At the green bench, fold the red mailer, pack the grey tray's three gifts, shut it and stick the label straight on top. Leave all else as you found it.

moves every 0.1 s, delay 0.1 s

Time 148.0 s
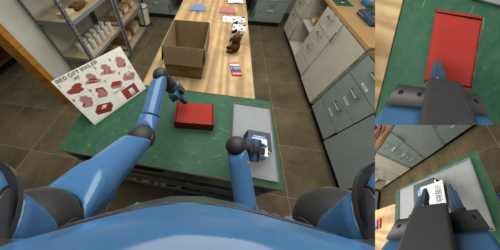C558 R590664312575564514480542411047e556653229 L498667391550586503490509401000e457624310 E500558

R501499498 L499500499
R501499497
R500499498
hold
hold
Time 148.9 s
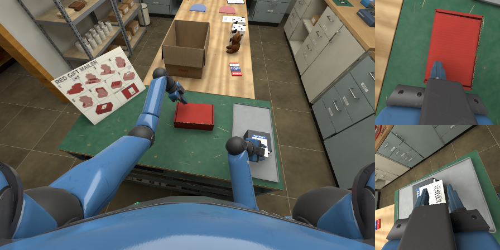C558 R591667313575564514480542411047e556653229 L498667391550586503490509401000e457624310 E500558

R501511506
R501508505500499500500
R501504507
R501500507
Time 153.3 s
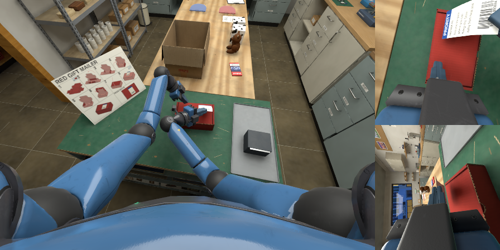C558 R524655368577530556495591459000e530645273 L500666393547588501490506401000e459619314 E500558

R492502506 L510494514498500506500
R486503509499499500500 L505497508
R483504511
R484506509 L498500500500499500500
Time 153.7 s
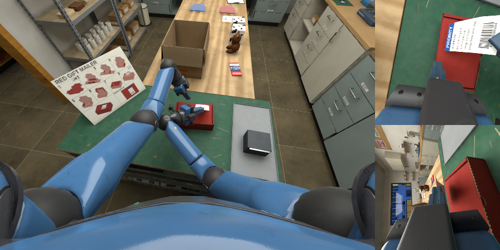C558 R518656372577530557495591458000e525642277 L502664397542591499489504401000e461611319 E500558

R488507506500499499500 L501499499
R494510502 L509501495499500500500
R499513497 L517503491498500501500
R500515494 L524505487497500501500
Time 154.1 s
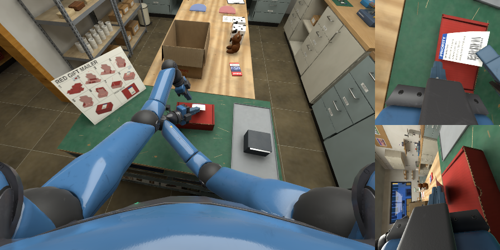C558 R516661373577530557496591458000e523640279 L506665395542591497490502401000e464611319 E500558

R500516491 L528506485497500500500
R500514492 L527510485498500500500
R499512495 L523514487499500500500
R499506498 L514516491
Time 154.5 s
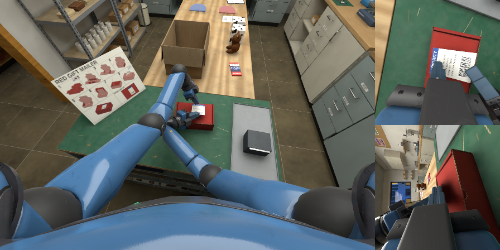C558 R515667370576530557496591458000e523642277 L518670389542591494490499401000e469613316 E500558

L506515496
R500500500 L502512498
R500500500500500500514 L500508499
L500507499
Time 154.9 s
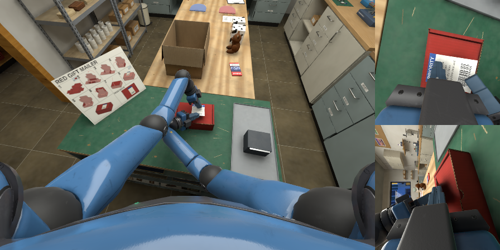C558 R515668370576530557496591458000e524642277 L519674388542591495490499401000e470613316 E500558

L500506500
hold
hold
hold
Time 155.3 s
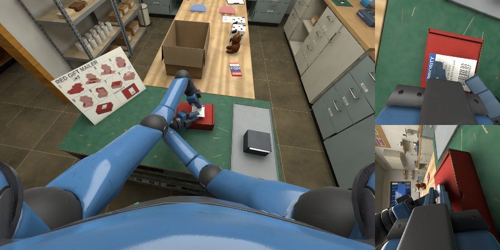C558 R515668370576530558496591458014e524642278 L519674388542591495490499401000e470613316 E500558

R500500499
R500498495
R501495490500500500503
R509492487
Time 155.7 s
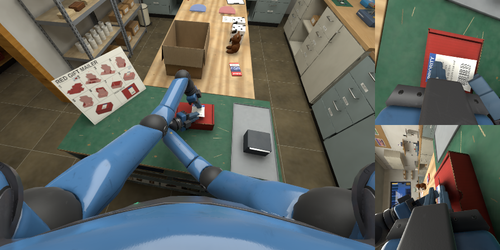C558 R515666367576530558496591458014e525643276 L519674388542591495490499401000e470613316 E500558

R521491487499500500507
R535491490498499499500
R544491493497496497510 L500505499
R548492496493490494500 L500500497502500500500
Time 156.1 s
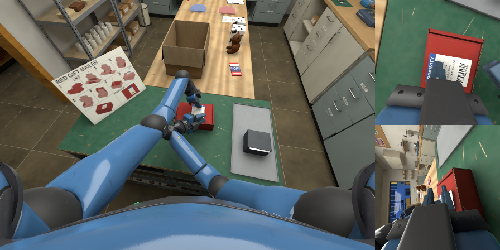C558 R529662362575530559499590455030e536649266 L519674388542591495490499401000e470613316 E500558

R548492497490485491510 L499494492503500500500
R547491497488482490500 L499493484503500500500
R545491496487482489505 L498496478503500500500
R538492495489484490500 L497502480502500499500
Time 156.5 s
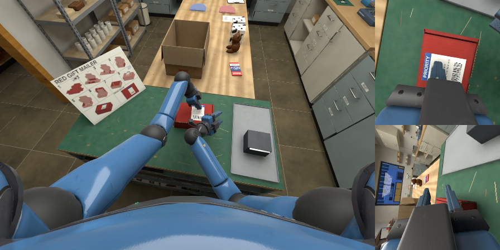C558 R550659361562533571524578443045e550653250 L519672382542591499490504401000e468625307 E500558

R528494496492487492500 L498506486
R515497499496493495500 L499509493500500500500
R505500501499498498500 L500509498
hold
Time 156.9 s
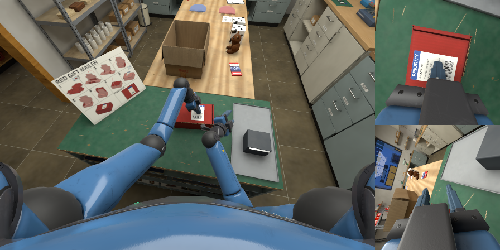C558 R558657360556533576537572441045e554654243 L518674378543591501490505401000e467629303 E500558

hold
L499499497
L499493494
L499492487
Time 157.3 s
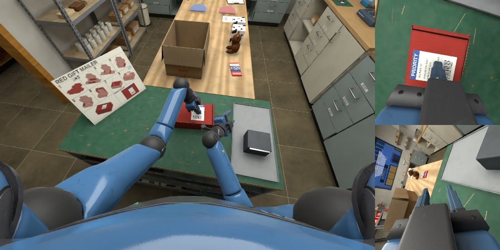C558 R558657360556533576537572441045e554654243 L518673377542591500490505401000e467630301 E500558

L498496479
L498503480
L499507486
L499509493
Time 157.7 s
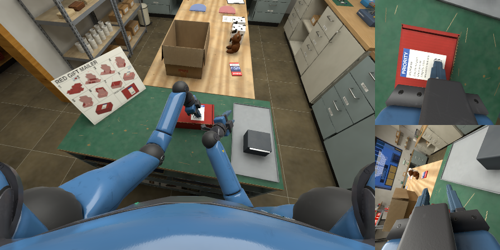C558 R558657360556533576537572441045e554654243 L517674369542591500490505401000e465635296 E500558

L500509498
L500506500
L499505500500500500510
L496495499503501500506
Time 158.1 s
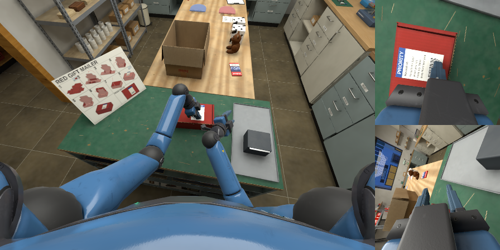C558 R558657360556533576537572441045e554654243 L517675369543590501490506401000e465636295 E500558

L489484498507500500519
L473479500510500499500
L455482499511500499529
L447484500511500499500
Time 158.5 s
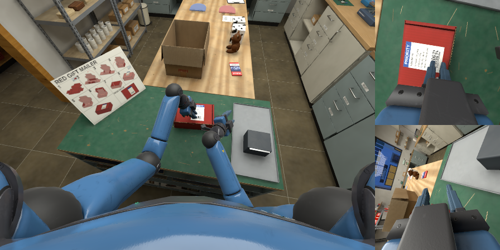C558 R558657360556533576537572441045e554654243 L505667368543589513490519402028e459641288 E500558

L448486501511500499517
L456489501509500499500
L466492501507500499500
L481495501
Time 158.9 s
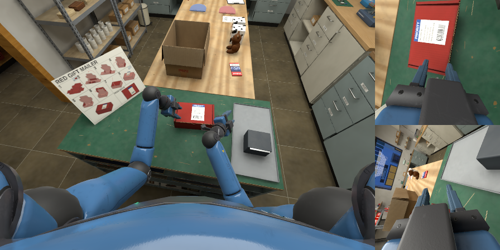C558 R558657360556533576537572441045e555654243 L486662368545585526491533406045e451645281 E500558

hold
hold
hold
R512497494496500500500 L486497501499495492500
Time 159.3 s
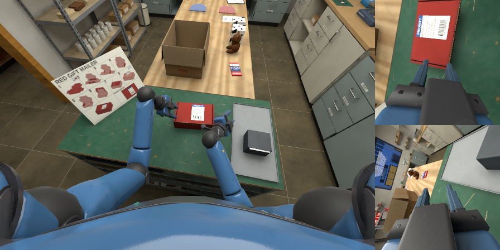C558 R558657360556533576537572441045e554654243 L484662369545585526490534406045e450646281 E500558

R526493486493500500500 L469493501497490484500
R536489480490500500500 L456491501496486477500
R543487476488500500500 L449489502495483472497
R546486475488500500500 L445488503494481471500
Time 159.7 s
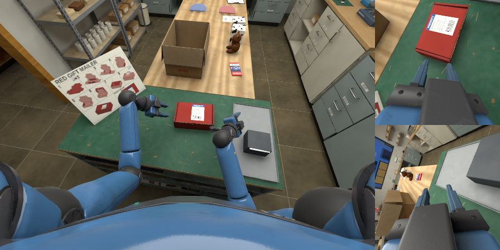C558 R573653352556544570537562431045e556654237 L467658370565569533520526406045e441647277 E500558

R547486475488500500500 L444487503494481471500
R547487475487500500500 L444487504494482471500
R547487475487501499500 L443487505494482471500
R546486475488501499500 L442487505494481471500
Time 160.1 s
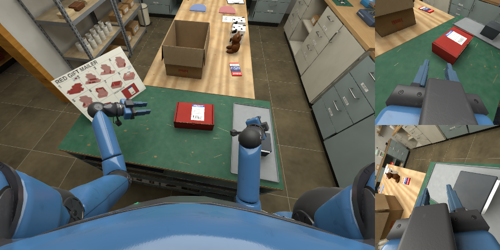C558 R594647341555557561538548421045e553653236 L441652371578540548552500415042e431647274 E500558

R546486475488501500500 L441487504495481471500
R547486475487501500500 L441487504495482471500
R548486475487501500500 L442488504494482471497
R548486475487501500500 L450490504495484475500
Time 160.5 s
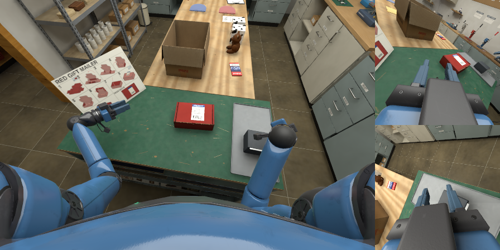C558 R614641330555567549538533413045e556654246 L415646373573510568567466434042e423646272 E500558

R546486475487501499500 L461492503496487481500
R540488478489501500500 L479495502498493490500
R532491483491501500500 L494498501
R518495491
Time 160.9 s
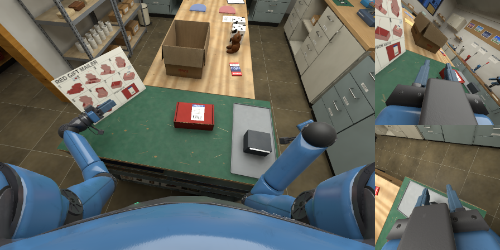C558 R631636320555574538538518409045e565652257 L404644374565500576566451443039e420646271 E500558

R505498497
hold
hold
hold
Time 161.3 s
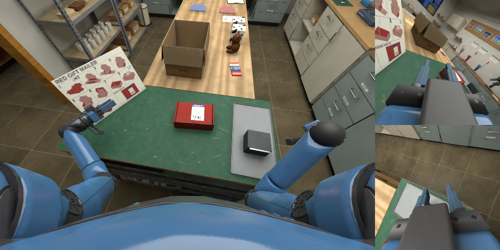C558 R633635319556574537537517409045e566652258 L404644374565500576566452443039e421646271 E500558

hold
hold
hold
hold
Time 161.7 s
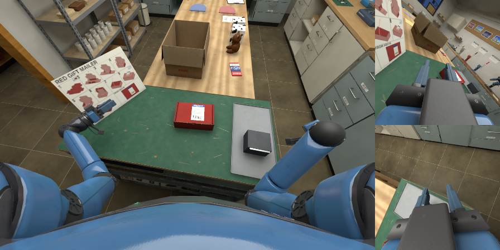C558 R632635319556574537537517409045e566652258 L404644374565500576566452443039e421646271 E500558

L500500500
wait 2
B500502500
B500510500
B500521500
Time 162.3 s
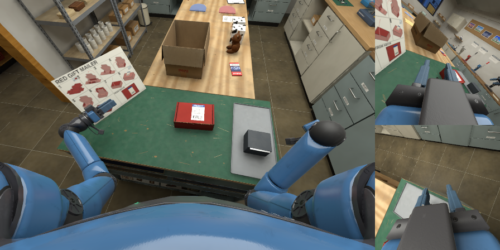C558 R632636319556575537537517409045e565652258 L404644374565501576567452443039e419646271 E500558

B499531500
B499540500
B500547500
B500551500
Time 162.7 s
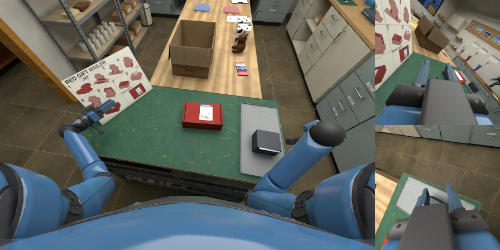C558 R632635319556574537537517409045e566652258 L404644374565500576567452443039e420646271 E500558

B499551500
B499550500
B499548500
B500543500
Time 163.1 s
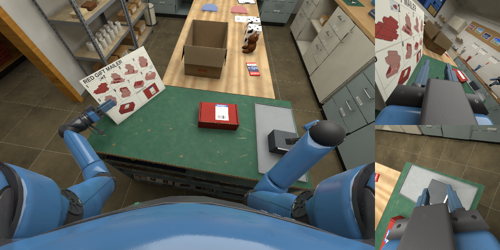C558 R633635319556574537537517409045e566652257 L404644374565500576566452443039e421646271 E500558

B500535500
B500526500
B499516500
hold
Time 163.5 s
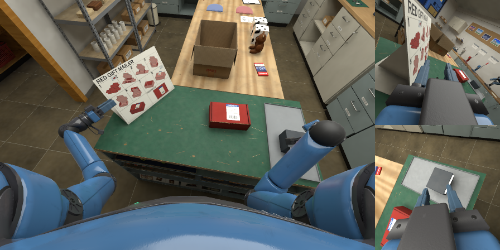C558 R633635319556574537537517409045e568652257 L405645374565500576566451443039e422646271 E500558

hold
hold
hold
hold
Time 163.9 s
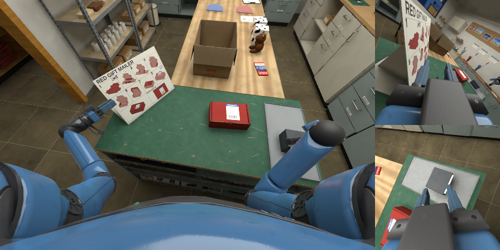C558 R632636319556575537537517409045e565652258 L404644374565501576567452443039e419646271 E500558

hold
R499499500
hold
hold
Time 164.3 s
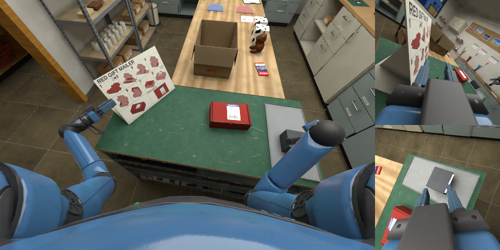C558 R633635319556574537537517409045e567652258 L404644374565500576566452443039e421646271 E500558

L492508503
L481518507
L472525511
L471528513500500500497
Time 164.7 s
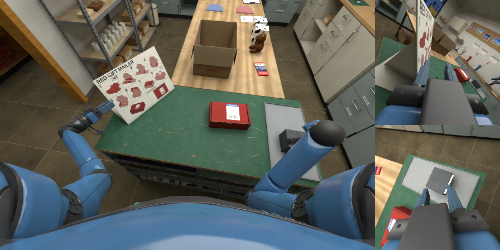C558 R633635319556574537537517409045e566652258 L397651377565500576566452443039e414642276 E500558

L485520515
L502509517
L513502518499500500495
L517499518499500500492
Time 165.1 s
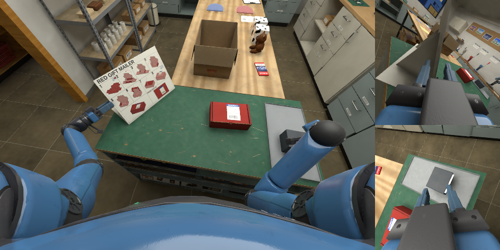C558 R633635319556574537537517409045e566652257 L396657384566500575566451442032e410636283 E500558

L517500518
L515500518
L513500516
L510500513
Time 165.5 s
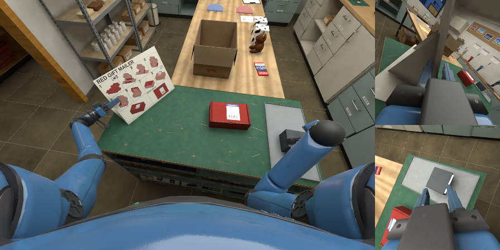C558 R633635319556574537537517409045e566652258 L403657392566500575566451443028e412635287 E500558

L505500507
L502499501500499500497
hold
L500500499
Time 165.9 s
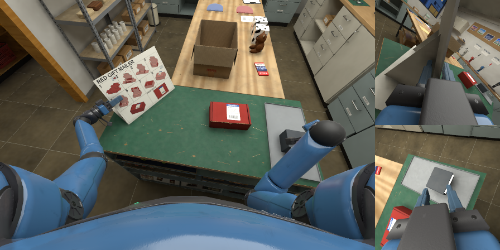C558 R633635319556574537537517409045e566652258 L404657394565500576566451443028e412635288 E500558

L500500500501500500472
hold
hold
hold
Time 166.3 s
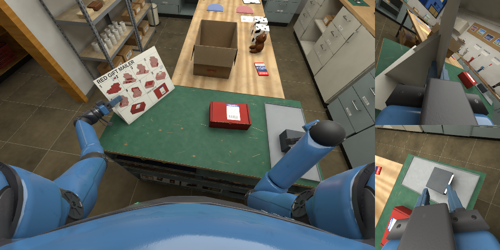C558 R633635319556574537537517409045e566652258 L404657394565500576566451443007e412635288 E500558

hold
L500499500
L500495500
L500489500
L500481499
L500474499
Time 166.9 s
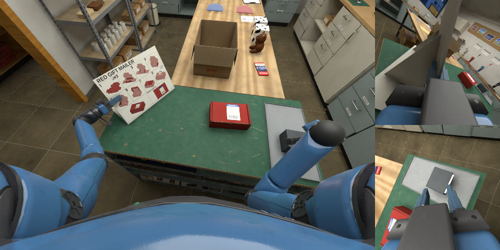C558 R633635319556574537537517409045e566652257 L404654394565501576567451444007e414636286 E500558

L501471499
L502471498501501499500
L505473496501502499500
L508475494502503499500
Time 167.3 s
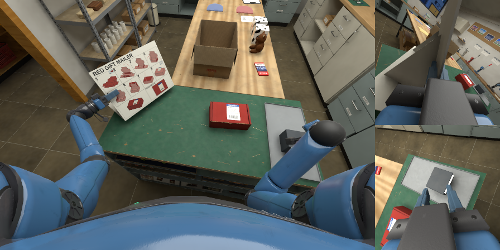C558 R633635319556574537537517409045e566652258 L404642393566502575567451443007e415637285 E500558

L514479490502504499500
L519482486502506499500
L525485482502507498500
L529486479501508498500
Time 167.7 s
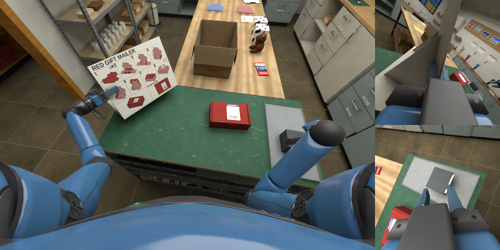C558 R633635319556574537537517409045e566652257 L411634388571502570562452438007e418640282 E500558

L530487478501509499500
L530487479502509499500
L529488479502509499500
L530489479501510499500
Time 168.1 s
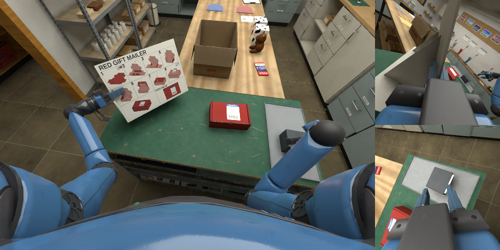C558 R633635319556574537537517409045e566652257 L424629379580501561554452431007e423643278 E500558

L530490479501510498500
L530491479501509498500
L531492479501509499500
L531493479501509499500
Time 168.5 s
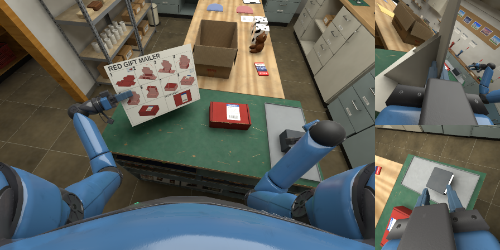C558 R633635319556574537537517409045e566652257 L438625370587502548543451424007e427646275 E500558

L531494479501509499500
L531495480501509498500
L531497480501510498500
L531497480501510498500
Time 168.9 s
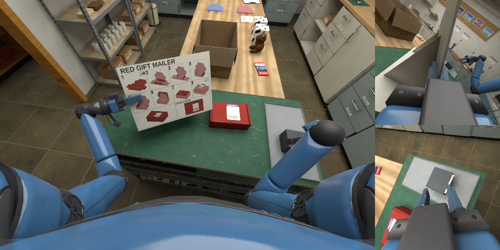C558 R633635319556574537537517409045e566652257 L452624361593501536532451419007e432648272 E500558

L532497479501510499500
L532498480501509499500
L531499480500509498500
L531499480500510498500
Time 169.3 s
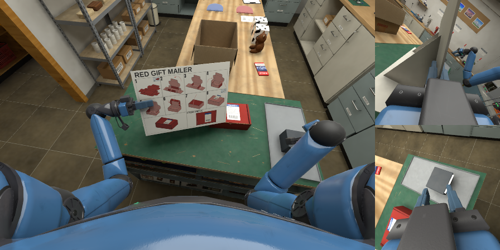C558 R633635319556574537537517409045e566652257 L466623352598501521519452415007e437650269 E500558

L531499480501510499500
L531499480500510499500
L531499480500510498500
L531499480500509498500
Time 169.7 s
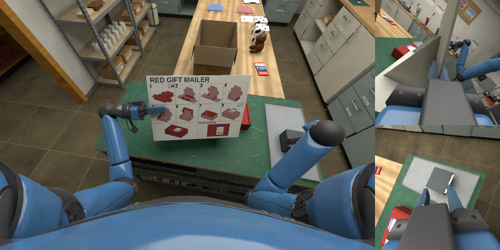C558 R633635319556574537537517409045e566652257 L480623343600502506506451413007e441650267 E500558

L530500481500509499500
L528503482500508499500
L524509486500506498500
L520516490500505498500
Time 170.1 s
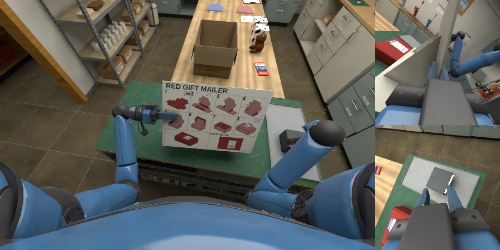C558 R633635319556574537537517409045e566652258 L493625335600502493495451413007e444651264 E500558

L516523493
L513529496500501499500
L511531498
L511532498
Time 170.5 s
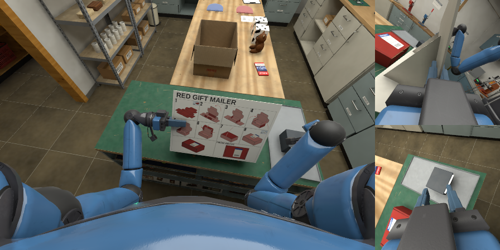C558 R633635319556574537537517409045e566652257 L500636333599501489491452413007e446652261 E500558

L509530498
L507526499
L505521499
L503518499
